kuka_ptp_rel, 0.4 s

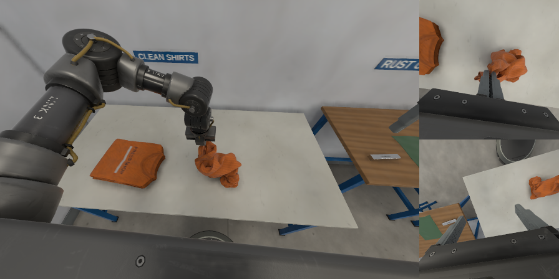R joints -13 134 15 111 -69 38 129, 407 -485 560, 0 0 -100, 0 100 0, 110. L joints 99 8 -112 106 -69 -11 6, 511 71 301, 24 0 -97, -1 -100 0, 3. Torso joints 934. Base. Head 5 52. Camera 125 7 823, 61 5 -79, 9 -100 0

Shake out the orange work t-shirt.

R: PTP_REL {A1 -0.19, A2 -0.06, A3 0.11, A4 0.16, A5 0.14, A6 -0.20, A7 0.27}
L: PTP_REL {A1 12.07, A2 -1.79, A3 0.61, A4 5.60, A5 -0.22, A6 3.28, A7 7.52}
SET_torso({t1 1.5})
